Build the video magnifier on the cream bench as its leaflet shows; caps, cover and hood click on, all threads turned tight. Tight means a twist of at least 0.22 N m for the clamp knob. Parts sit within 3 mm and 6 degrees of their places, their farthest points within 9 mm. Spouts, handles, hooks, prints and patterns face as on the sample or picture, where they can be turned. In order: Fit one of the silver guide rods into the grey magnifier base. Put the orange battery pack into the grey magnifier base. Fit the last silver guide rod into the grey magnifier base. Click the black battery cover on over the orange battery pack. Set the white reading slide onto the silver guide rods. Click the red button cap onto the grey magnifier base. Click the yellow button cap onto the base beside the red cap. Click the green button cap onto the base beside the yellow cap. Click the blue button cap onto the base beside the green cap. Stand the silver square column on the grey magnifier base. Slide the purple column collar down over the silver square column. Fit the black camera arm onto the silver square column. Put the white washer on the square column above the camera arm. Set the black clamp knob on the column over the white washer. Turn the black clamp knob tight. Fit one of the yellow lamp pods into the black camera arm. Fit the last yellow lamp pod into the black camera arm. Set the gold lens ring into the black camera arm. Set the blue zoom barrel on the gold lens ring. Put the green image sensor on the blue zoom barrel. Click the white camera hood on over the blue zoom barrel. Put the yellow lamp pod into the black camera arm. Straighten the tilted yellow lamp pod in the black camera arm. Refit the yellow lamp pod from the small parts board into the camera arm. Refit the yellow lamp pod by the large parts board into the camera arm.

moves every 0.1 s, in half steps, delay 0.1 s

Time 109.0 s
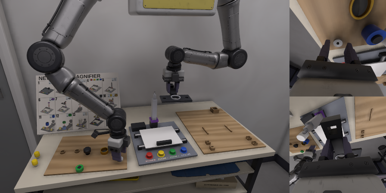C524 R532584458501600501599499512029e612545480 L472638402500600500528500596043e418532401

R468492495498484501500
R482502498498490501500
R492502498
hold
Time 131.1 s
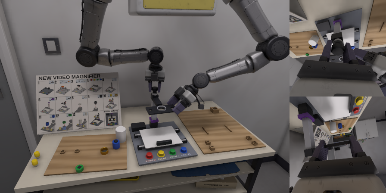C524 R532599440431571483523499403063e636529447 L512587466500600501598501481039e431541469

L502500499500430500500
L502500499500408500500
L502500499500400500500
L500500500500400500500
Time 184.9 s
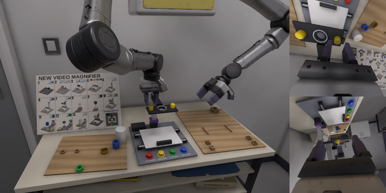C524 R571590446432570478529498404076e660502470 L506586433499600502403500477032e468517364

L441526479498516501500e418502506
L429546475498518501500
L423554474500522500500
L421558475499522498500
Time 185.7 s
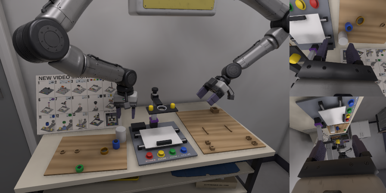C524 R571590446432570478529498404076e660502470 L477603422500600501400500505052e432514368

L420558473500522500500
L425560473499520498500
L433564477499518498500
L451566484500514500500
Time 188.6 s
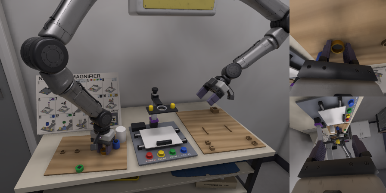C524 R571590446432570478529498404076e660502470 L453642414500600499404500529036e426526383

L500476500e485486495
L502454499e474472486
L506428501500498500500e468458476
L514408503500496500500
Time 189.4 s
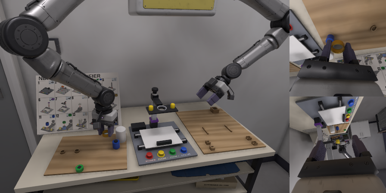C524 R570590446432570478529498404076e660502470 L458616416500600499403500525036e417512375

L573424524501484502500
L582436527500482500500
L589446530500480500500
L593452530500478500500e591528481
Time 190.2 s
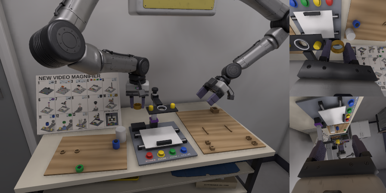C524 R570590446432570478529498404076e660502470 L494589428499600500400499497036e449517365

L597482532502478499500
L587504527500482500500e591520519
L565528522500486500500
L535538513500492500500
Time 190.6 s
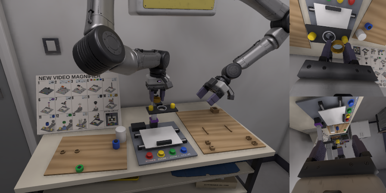C524 R571590446432570478529498404076e660502470 L515586434499600501402499481036e472521367

L515532505
L503520501
L500508500
hold
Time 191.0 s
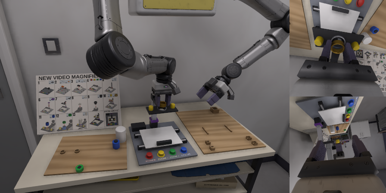C524 R571590446432570478529498404076e660502470 L520592436499600501403499477036e477524371

hold
hold
hold
L499508498
L499516498502498499500
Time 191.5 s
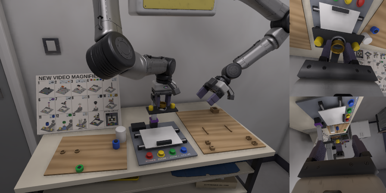C524 R571590446432570478529498404076e660502470 L520593436499600501403499477036e477524371

L497518499
L498514501
hold
hold
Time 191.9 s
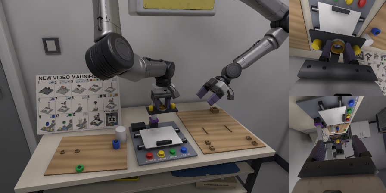C524 R570590446432570478529498404076e660502470 L520596436499600501403500477036e476524371

L500502500500500500511
hold
hold
hold
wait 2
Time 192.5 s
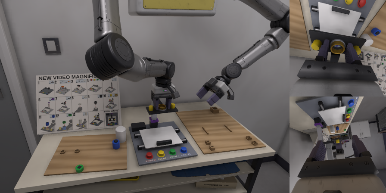C524 R571590446432570478529498404076e660502470 L520596436499600501403500477047e476525371

L500498500
L500486500
L496472501500502500500
L474464493500504500500
L448464486500508500504
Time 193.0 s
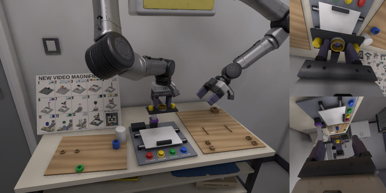C524 R571590446432570478529498404076e660502470 L519593436499600501403500477047e476524370

R497500499 L422476479498512501500e422482479
L406488477500512500500e401482484
L398498476500512500500
L399506473497514499500
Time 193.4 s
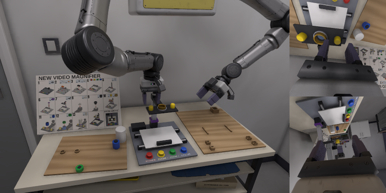C524 R571590447432570478529498404076e660502470 L504587432499600501401500484051e460520366

L403516475497514499500
L406526477500514500500
L414546478500512500500
L425564480500510500500
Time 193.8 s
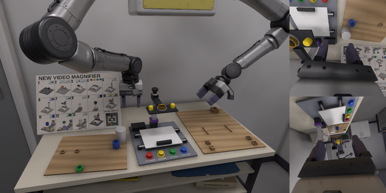C524 R570590446432570478529498404076e660502470 L482591427500600500400500495051e438513365

L444580487500508500500
L460590490500506500500
L474596493500504500500
L482594495e506538532
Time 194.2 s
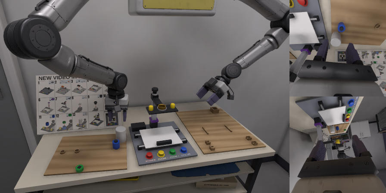C524 R570590446432570478529498404076e660502470 L469608423500600500400500501051e428514370

L491576497e510534527
L493558500
L499544498500502500500
L500534500
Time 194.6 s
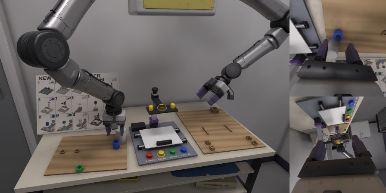C524 R570590446432570478529498404076e660502470 L466625422500600500400500502051e431522376

L499518498
L500506500
L500500500
hold
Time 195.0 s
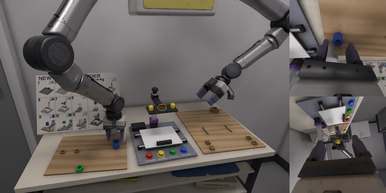C524 R570590446432570478529498404076e660502470 L466630422500600500400500503051e432524377

hold
L500512500
L500526500498498501500
L500536500
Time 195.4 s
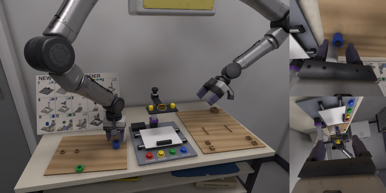C524 R570590446432570478529498404076e660502470 L466632422500600500400500503051e433524378

L499540498
L500534500
L500524500
L500512500
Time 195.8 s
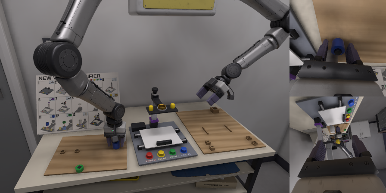C524 R570590446432570478529498404076e660502470 L466639422500600500400500502051e436529381

hold
hold
L500500500500500500480
hold
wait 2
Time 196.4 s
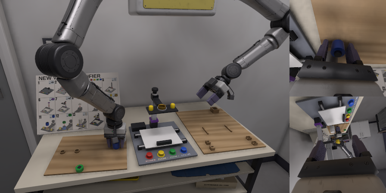C524 R570590446432570478529498404076e660502470 L466640422500600499400500502050e437530382

hold
hold
L500490500
L500474500500500500495
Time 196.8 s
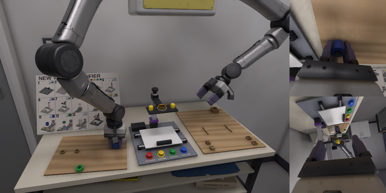C524 R570590446432570478529498404076e660502470 L466640422500600499400500502034e437530382

L500452500
L503426501
L507408500500498500500
L514398503
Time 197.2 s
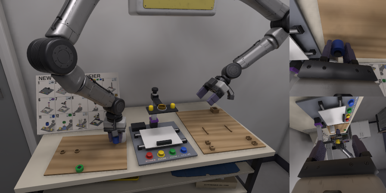C524 R570590447432570478529498404076e660502470 L466630422500600499400500502034e433524377

L523394506500498500500e483458470
L533396510500496500500e494466473
L546404513502492499500e516478473
L560412516502492499500e539488472
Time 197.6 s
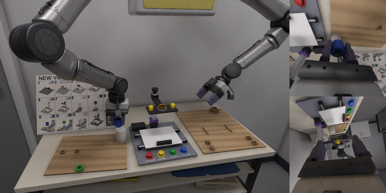C524 R570590447432570478529498404076e660502470 L471607424500600499400500500034e430515370

L574422518501490502500e564502477
L586436522501488502500
L596450526500486500500
L598458526500486500500
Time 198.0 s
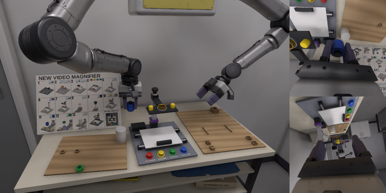C524 R570590446432570478529498404076e660502470 L486590428499600500400499492034e442515365

L601466527500486500500
L601474527500486500500
L592490524502488499500e592516516
L574512518502490499500e566516521
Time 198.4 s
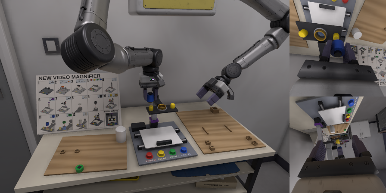C524 R570590446432570478529498404076e660502470 L508582433499600500402499481034e467519365

L548526514500494500500e542516520
L523526506
L506520501
hold
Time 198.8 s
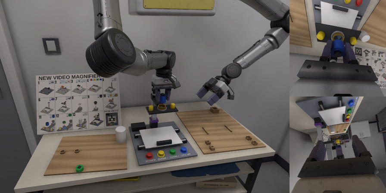C524 R571590447432570478529498404076e660502470 L520586437499600500403499477034e477522369

hold
hold
hold
hold
L501508497503498501500
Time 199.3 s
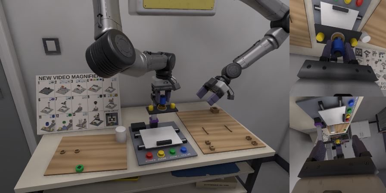C524 R570590446432570478529498404076e660502470 L520588437499600500403499477034e477522369

L501516497
L501518497
L500516500
hold
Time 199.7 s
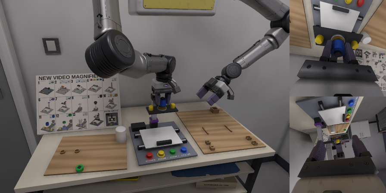C524 R570590447432570478529498404076e660502470 L520591436499600502403499476034e477523370

hold
L500500500
hold
L500500500500500500512
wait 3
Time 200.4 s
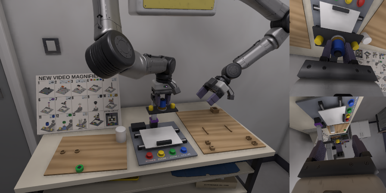C524 R570590446432570478529498404076e660502470 L520591436499600502403500476038e477523370

L500498500
L500484500
L500468500
L497454499
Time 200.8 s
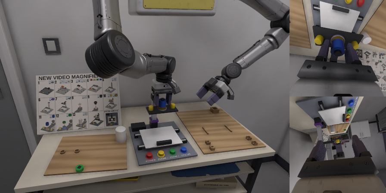C524 R570590447432570478529498404076e660502470 L520590436499600502403499476046e477523369

L490448495500502500500
L466462481500504500500e455486482
L440486467500506500500e407496489
L421514459500506500500e385492489
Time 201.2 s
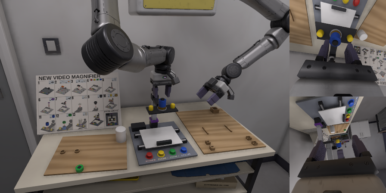C524 R571590446432570478529498404076e660502470 L517580434499600502403500477046e473519366

L414536453500508500500e390480488
L413548451500508500500e397474493
L414552453498508501500e403472499
L416554455498508501500e410472504
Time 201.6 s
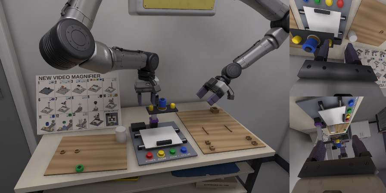C524 R570590446432570478529498404076e660502470 L499587424499600502402500483046e449515364

L417554454500506500500
L417554454499506498500
L416554455499508498500
L416554455500508500500
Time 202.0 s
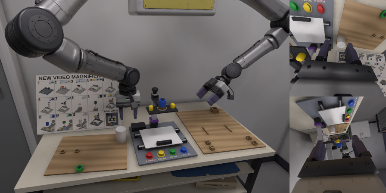C524 R570590446432570478529498404076e660502470 L480599414500600501401500488046e431509365

L417554454500508500500
L417554454498508501500
L416554455498508501500
L417554454500506500500e464494521
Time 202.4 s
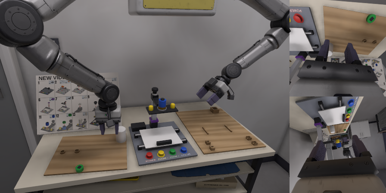C524 R570590446432570478529498404076e660502470 L461611404500600501400500494046e419504369

L417556454500506500500
L421560456500508500500
L428562459499508498500
L440558467
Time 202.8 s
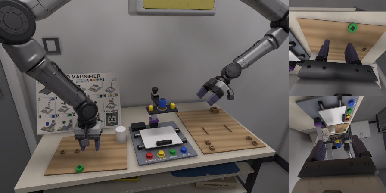C524 R570590446432570478529498404076e660502470 L443624394500600501400500500046e413504373

L454552477498504501500
L476542485
L491528494
L497512499
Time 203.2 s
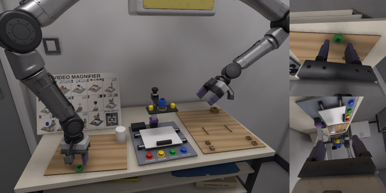C524 R570590446432570478529498404076e660502470 L433635388500600500400500503046e414510376

hold
L499500498
hold
L500500500
hold
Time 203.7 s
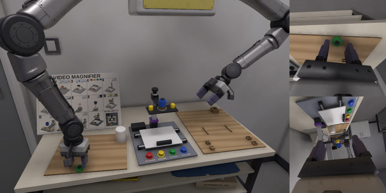C524 R570590446432570478529498404076e660502470 L433637388500600500400500503046e415512377

hold
L500502500500504500500
L500502500500510500500
L502504499500518500500
L502508499500522500500
L502510499500524500500
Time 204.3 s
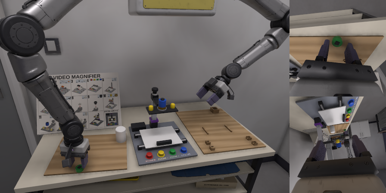C524 R570590446432570478529498404076e660502470 L433637388500600500401500510046e415512378

L502510499500522500500
L502514499500516500500
L503518501500510500500
L503520501500506500500
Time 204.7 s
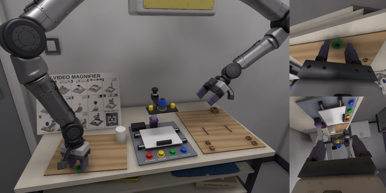C524 R570590446432570478529498404076e660502470 L433640388500600500403500526046e415514380

L500518500
L497510499
hold
L500500500
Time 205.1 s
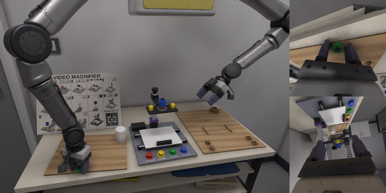C524 R570590446432570478529498404076e660502470 L433644388500600500404500529046e417517381

L500500500500500500481
hold
hold
L500500500
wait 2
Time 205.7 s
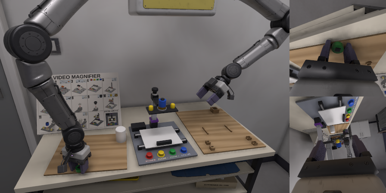C524 R570590446432570478529498404076e660502470 L433644388500600500404500529035e417517381

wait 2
L500498500500500500495
L500486500
L504470502500498500500
L525452512500494500500
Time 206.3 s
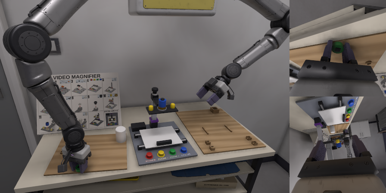C524 R571590447432570478529498404076e660502470 L433642388500600500404500529031e416516381

L548442526500492500500
L567440537502488499500e490474485
L575440542502486499500
L579442544500486500500
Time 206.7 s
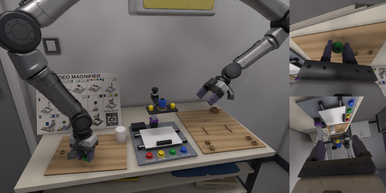C524 R570590446432570478529498404076e660502470 L442630393500600500403500522031e413510377

L582444545500486500500
L582444545502486499500
L579442544503484501500
L576444543501484502500
